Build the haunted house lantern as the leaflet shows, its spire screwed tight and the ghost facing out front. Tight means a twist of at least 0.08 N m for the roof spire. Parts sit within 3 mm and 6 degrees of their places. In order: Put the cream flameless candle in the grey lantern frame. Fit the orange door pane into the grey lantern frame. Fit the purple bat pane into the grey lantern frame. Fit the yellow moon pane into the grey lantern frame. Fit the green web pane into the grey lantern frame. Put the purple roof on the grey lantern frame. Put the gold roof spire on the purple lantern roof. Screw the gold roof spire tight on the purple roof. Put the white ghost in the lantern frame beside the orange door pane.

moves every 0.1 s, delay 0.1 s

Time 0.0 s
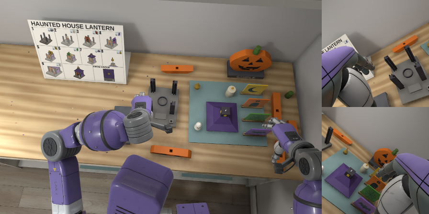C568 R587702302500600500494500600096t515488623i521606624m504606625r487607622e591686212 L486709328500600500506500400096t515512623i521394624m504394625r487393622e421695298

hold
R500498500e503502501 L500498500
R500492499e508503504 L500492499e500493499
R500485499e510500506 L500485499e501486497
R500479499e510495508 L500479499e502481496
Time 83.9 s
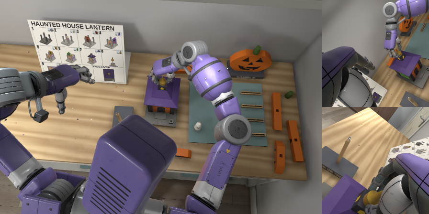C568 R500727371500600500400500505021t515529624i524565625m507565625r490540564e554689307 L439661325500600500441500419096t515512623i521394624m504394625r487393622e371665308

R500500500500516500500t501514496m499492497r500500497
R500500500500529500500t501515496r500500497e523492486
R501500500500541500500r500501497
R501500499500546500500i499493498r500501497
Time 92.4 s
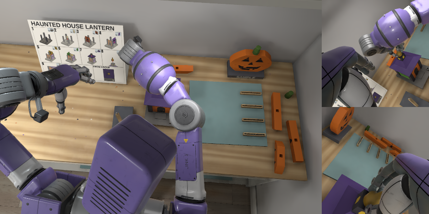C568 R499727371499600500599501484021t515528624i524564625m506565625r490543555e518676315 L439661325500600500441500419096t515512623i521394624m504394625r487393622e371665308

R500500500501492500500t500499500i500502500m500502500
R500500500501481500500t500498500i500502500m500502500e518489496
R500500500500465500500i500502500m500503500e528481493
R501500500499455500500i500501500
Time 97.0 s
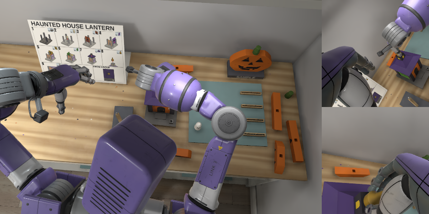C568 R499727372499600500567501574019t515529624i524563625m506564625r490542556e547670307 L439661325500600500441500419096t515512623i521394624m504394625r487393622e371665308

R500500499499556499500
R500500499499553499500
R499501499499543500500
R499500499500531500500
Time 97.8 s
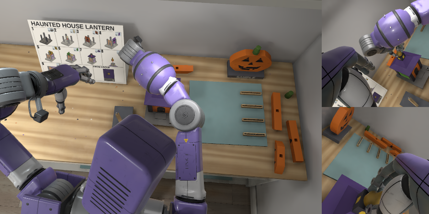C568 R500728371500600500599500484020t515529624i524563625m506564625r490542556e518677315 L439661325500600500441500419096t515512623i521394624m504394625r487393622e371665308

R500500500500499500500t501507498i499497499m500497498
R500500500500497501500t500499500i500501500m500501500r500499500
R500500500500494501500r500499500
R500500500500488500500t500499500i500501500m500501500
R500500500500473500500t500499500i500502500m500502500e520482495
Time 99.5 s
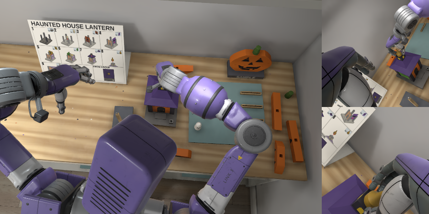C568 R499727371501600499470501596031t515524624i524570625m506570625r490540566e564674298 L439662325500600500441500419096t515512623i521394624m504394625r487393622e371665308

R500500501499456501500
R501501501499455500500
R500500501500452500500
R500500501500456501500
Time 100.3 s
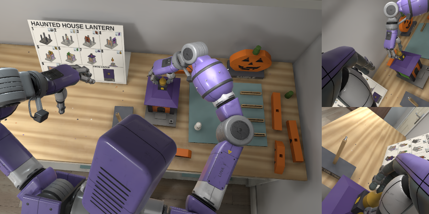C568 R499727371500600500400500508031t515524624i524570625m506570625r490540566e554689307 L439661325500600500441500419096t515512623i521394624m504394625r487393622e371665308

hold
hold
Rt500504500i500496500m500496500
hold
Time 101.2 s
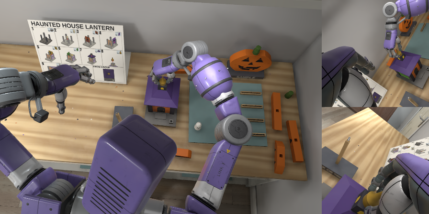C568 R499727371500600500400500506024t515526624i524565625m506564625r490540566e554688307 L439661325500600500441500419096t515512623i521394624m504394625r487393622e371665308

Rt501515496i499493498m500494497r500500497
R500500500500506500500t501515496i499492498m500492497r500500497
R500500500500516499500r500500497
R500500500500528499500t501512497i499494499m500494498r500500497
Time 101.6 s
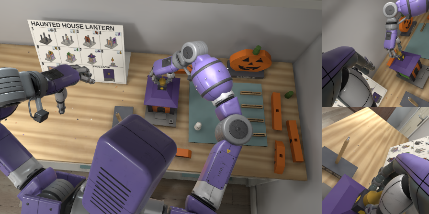C568 R499727371500600500400500509020t515529624i524564625m506564624r490540563e555688307 L439661325500600500441500419096t515512623i521394624m504394625r487393622e371665308

R501500500500540500500t501510498i499496499m500495499r500500497e526487482
R501500500500546501500t501513497i499494499m500494498r500501497
R500500500500546501500t501514496i499493498m499493497r500501497
R500500500500545500500t502515496m499492497e504473491
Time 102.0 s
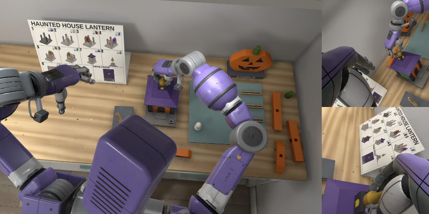C568 R500727371501600500419501559020t515529624i524564625m507565625r490541558e564683300 L439662325500600500441500419096t515512623i521394624m504394625r487393622e371665308

R500501500500545500500r500501499
R500501500500546500500r500501499e490486504
R500501500500548500500
R500500500500552500500
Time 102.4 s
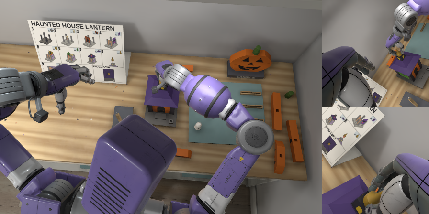C568 R500727371501600499473501596020t515529624i524563625m506564625r490542556e563674299 L439662325500600500441500419096t515512623i521394624m504394625r487393622e370665308

R500500500500555500500
R500501500500555500500e458491520
R500501500500555499500
R500500500499555499500e449498519
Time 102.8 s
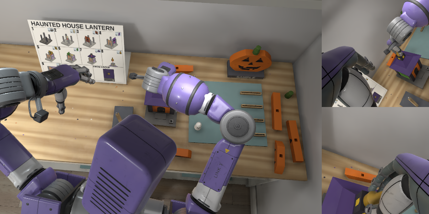C568 R499727371499600500549501587020t515529624i524563625m506564625r490542556e550670306 L439661325500600500441500419096t515512623i521394624m504394625r487393622e371665308

R500500500499555499500e448502516
R500500500500555499500
R499500499500550499500
R499501499500539500500
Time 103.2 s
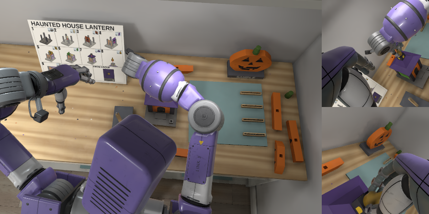C568 R500727371499600500597501524020t515529624i524563625m506564625r490542556e529672313 L439662325499600500441500419096t515512623i521394624m504394625r487393622e371665308

R500501499500524500500
R500500499500511500500
Rt501513496i499495498m500495498r500501500
Rt500510497i499496499m500496499
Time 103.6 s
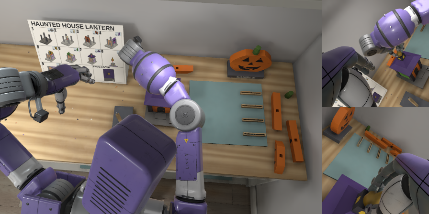C568 R499727371499600500599501484020t515529624i524563625m506564625r490542556e518676315 L439661325500600500441500419096t515512623i521394624m504394625r487393622e371665308

hold
R500500500500499500500t500505499i500498500m500498500
R500500500500498500500t500500501i500499500m500499500r500499500
R500500500500495500500t500499500i500501500m500500499
R500501500500492500500t500499500m500501500
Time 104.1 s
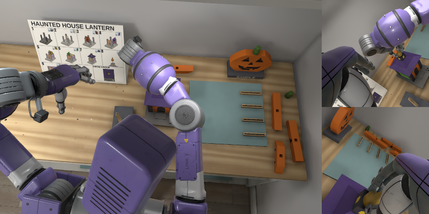C568 R499727371499600500599501485022t515528625i524564625m506565625r490543556e518676315 L439661325500600500441500419096t515512623i521394624m504394625r487393622e371665308

R500500500500481500500t500498500i500502500m500502500e515486496
R500500501500465500500t500498500i500503500m500503500
R501500500500454500500t500497500m500503500e539480489
R501500499500452500500
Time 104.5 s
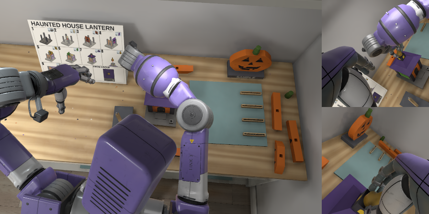C568 R499727371500600500599500515026t515526625i524567625m506567625r490542556e526672313 L439661325500600500441500419096t515512623i521394624m504394625r487393622e371665308

R501500499500452501500r500499504
R500500500500452501500i500501500m500501500r500498506
R500499501500451501500r500498506
R500500500499451501500i500501500r500499505
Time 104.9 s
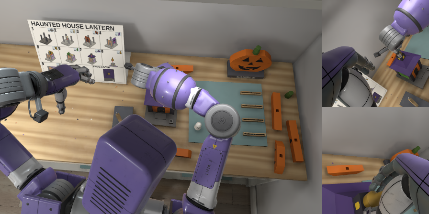C568 R500728371500600500564500577030t515524625i524568625m506569625r490541560e544668307 L439661325500600500441500419096t515512623i521394624m504394625r487393622e371665308

R500500500499451501500r500500504e537508482
R500501500500451501500
R500500501500452501500
R501500501500454501500r500500501
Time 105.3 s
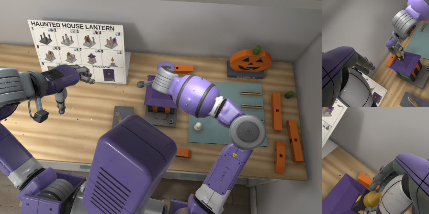C568 R499727371501600499496501600031t515524625i524569625m506570625r490540565e560672300 L439661325500600500441500419096t515512623i521394624m504394625r487393622e371664308

R501500501500456501500
R501501501500456501500
R500500502499456501500
R500500501499453500500
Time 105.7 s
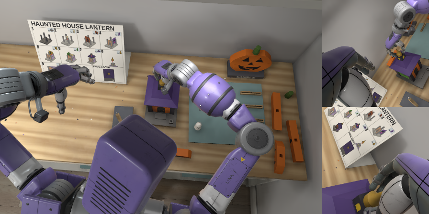C568 R499727371501600499434501576031t515524625i524569625m506570625r490540566e565681298 L439661325500600500441500419096t515512623i521394624m504394625r487393622e371665308

R500501500500453500500e477515518
R500501500500460501500
R499500500500470500500
R499501500500484500500
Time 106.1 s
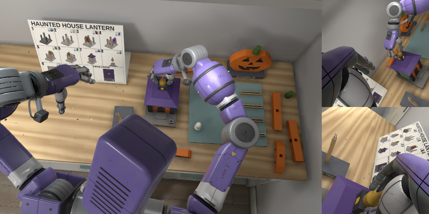C568 R500727371500600499402501520031t515524625i524569625m506570625r490540566e557688305 L439661325500600500441500419096t515512623i521394624m504394625r487393622e371664308

hold
R501500500
hold
hold
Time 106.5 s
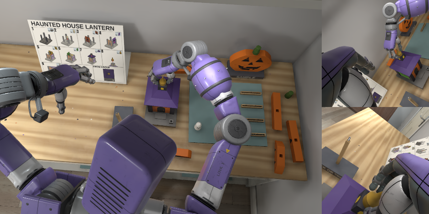C568 R499727371500600499400500506031t515524625i524569625m506570625r490540566e553689307 L439661325500600500441500419096t515512623i521394624m504394625r487393622e371664308

Rt500501500
Rt500506500i500495500m500495500
hold
Rt500503500i500495500m500495500
Rt500503499i500499500m500500499
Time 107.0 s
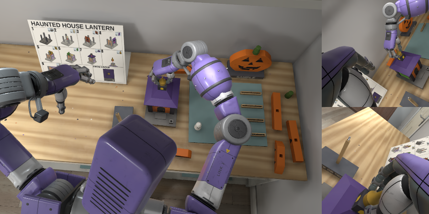C568 R499727371501600500400501506023t515527625i524565625m506565625r490540566e553688307 L439661325500600500441500419096t515512623i521394624m504394625r487393622e371664308

Rt501513496i499496498m500496498r500500498
Rt502523492i498491497m500492496r500500497
Rt502525491i498489496m500490496r500500497
Ri499488497m500489496r500500497
R499499500500506500500r500500497
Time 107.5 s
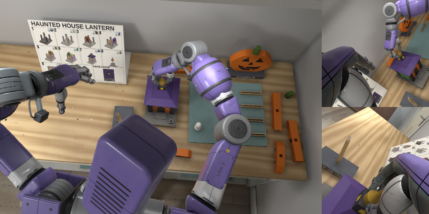C568 R500727371501600500400501506019t515530624i523565625m506564624r490540563e553689307 L439661325500600500441500419096t515512623i521394624m504394625r487393622e371664308

R500500500500515499500t503523492r500500497
R500500500500528499500t503520494i498491497m499492497r500500497e523493485
R500500500500541500500t502516496i498493498m499494498r500501497
R500500500500547500500t502518495i498492498m499493498e524480480
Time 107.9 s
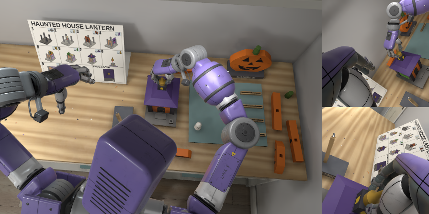C568 R500727371502600499407502536020t515530624i524564625m506564624r490540559e558687304 L439662325500600500441500419096t515512623i521394624m504394625r487393622e371665308

R500500500500547501500t503520493i499491497m500492497r500501498
R499500500500547501500t503522492i499489496m500491496r500501498
R499500500500546500500
R499500500500547500500r500501499
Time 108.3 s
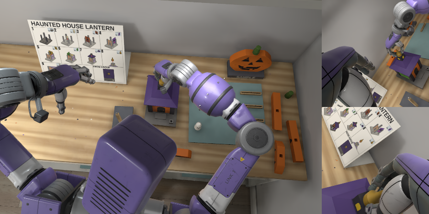C568 R500728371501600499451502587019t515530624i524564625m506564624r490542556e565678298 L439661325500600500441500419096t515512623i521394624m504394625r487393622e371665308

R499500500500549500500t503523492e482489510
R500500501500552500500m500490496
R500500501500555500500
R500500501500555499500e457491520
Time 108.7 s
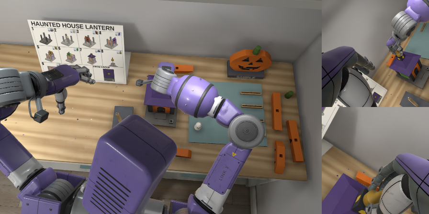C568 R499728371499600499522501597019t515530624i524564625m506564624r490543556e558672302 L439661325500600500441500419096t515512623i521394624m504394625r487393622e371665308

R500500501500556499500
R500500501499557499500e448496518
R500501501499556499500
R501501501499555499500
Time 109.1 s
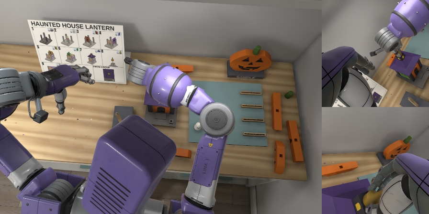C568 R499727372498600500587501550019t514530624i524564625m506564624r490543556e539670310 L439661325500600500441500419096t515512623i521394624m504394625r487393622e371665308

R500501499499548500500t505524491
R500501498499538500500
R500501498499523499500t509520494i498494498m499489496
R500501498500510499500t510522493i498493498m499488496
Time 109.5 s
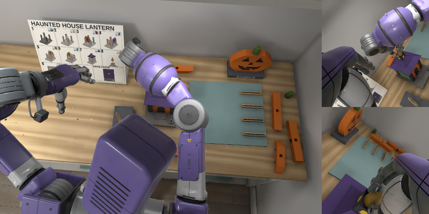C568 R499728372499600500599501489018t510530624i524562624m507566625r490543556e521676314 L439662326499600500441499419096t515512623i521394624m504394625r487393622e371664308

R500500499500503500500t511523492i498492498m499487495
Rt512523492i498493498
Rt512522492i498494498
Rt511520493i498495498m499489495
Rt505510497i499497499m499495498
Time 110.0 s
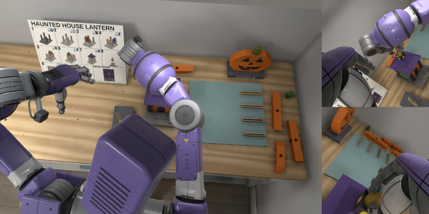C568 R499728372499600501599501484018t512530624i524561624m507565625r490543556e518677315 L439661325500600500441500419096t515512623i521394624m504394625r487393622e371664308

Rt499500500i501500500m500500501
R500498499t499499500i500501500m500501500
R500497499t499499500i500502500m500502500
R500489499500499500500t500499500i500502500m500502500
R501479499501498500500t500498500i500503500m500503500e501483496
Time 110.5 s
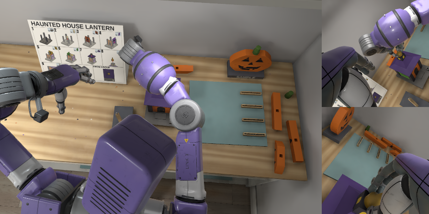C568 R499727371499600500599501484024t511527624i524564625m507568625r490543556e518677315 L439661325500600500441500419096t515512623i521394624m504394625r487393622e371664308

R508473494503496500500t502492500i500509500m500507500r500499504e516472491
R519473485504492500500t503493500i500508501m500505500r500499505e535463485
R529485476505489500500r500499505e549462479
R535505471505489500500m499500500r500499505e556475476
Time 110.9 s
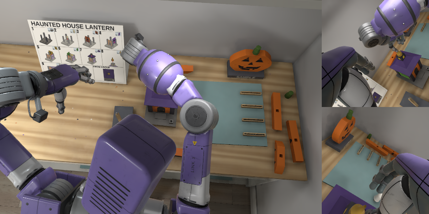C568 R505716367499600506600501493037t513520624i524572625m507574625r490542560e526666311 L439661325500600500441500419096t515512623i521394624m504394625r487393622e371665308

R536519470505489500500t501500500i500501500r500499505
R535526471506488500500r500499504
R533529473506488500500
R531533474505489501500
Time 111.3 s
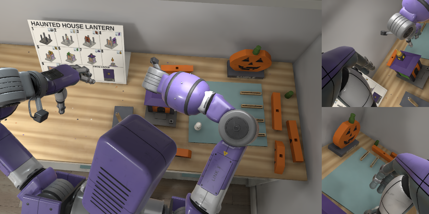C568 R520724355498599515599501511038t515520624i524573625m506574625r490540565e550660301 L439661325500600500441500419096t515512623i521394624m504394625r487393622e371665308

R529536476505489501500
R527538477505489501500
R525540479505489501500
R523542481505489502500e538539474
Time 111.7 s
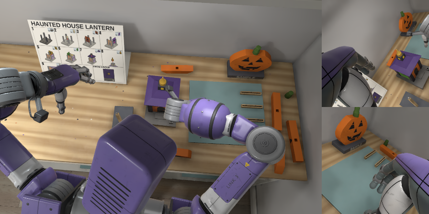C568 R532740346493597522596501527038t515520624i524573625m506574625r490540566e569667291 L439661325500600500441500419096t515512623i521394624m504394625r487393622e371665308

R519542484505489502500e537549473
R515539488505490502500e527543474
R510534492505492502500e518532479
R505526495504494501500e511526485
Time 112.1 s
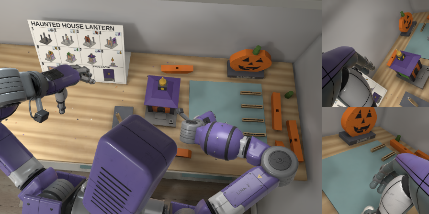C568 R540757340486595528591501542038t515520624i524573625m506574625r490540566e582684280 L439661325500600500441500419096t515512623i521394624m504394625r487393622e371665308

R502517498502496501500e506517491
Re502509496
hold
hold
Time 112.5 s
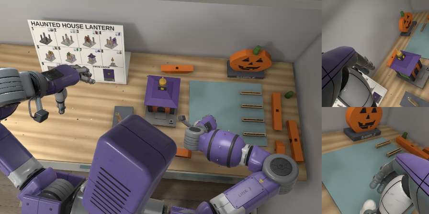C568 R541763339484594530589501547038t515520624i524573625m506574625r490540566e586692276 L439661325500600500441500419096t515512623i521394624m504394625r487393622e371665308

R500502500
R500508500
R500514500501501499500
R500516500
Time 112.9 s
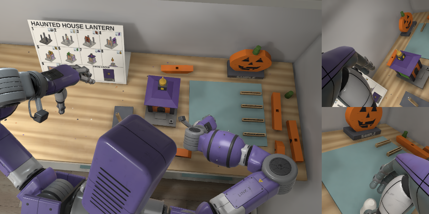C568 R541765339484594530589501546038t515520624i524573625m506574625r490540566e586693276 L439661325500600500441500419096t515512623i521394624m504394625r487393622e371665308

R500517500
R500516500e499515500
R500514500
R501508499
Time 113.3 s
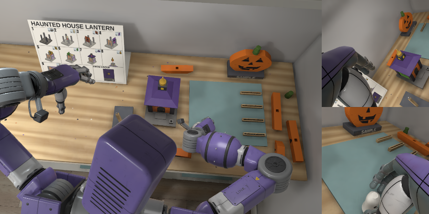C568 R541772339485594530589500546038t515520624i524573625m506574625r490540566e585698277 L439662325500600500441500419096t515512623i521394624m504394625r487393622e371665308

R500502500
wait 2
Rt500502500i500497500m500498500
Rt500508500i500492500m500492500
Rt500511500i500488500m500489500
